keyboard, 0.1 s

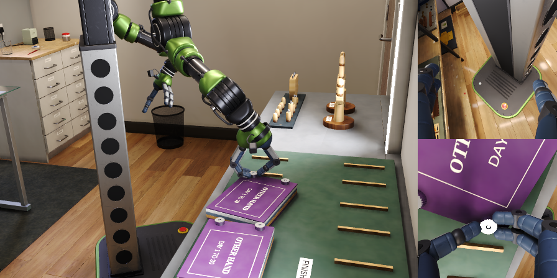R 97 564 1141, -1 100 1, -100 -1 4, 14, tips 0 -16 129, 12 15 131, -12 15 131. L -234 577 1835, -21 70 -68, -73 35 59, 126, tips 0 75 145, 12 -74 147, -12 -74 147. Base. Camera 612, -1 37 93, 100 4 0

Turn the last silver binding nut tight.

R> e9 x14
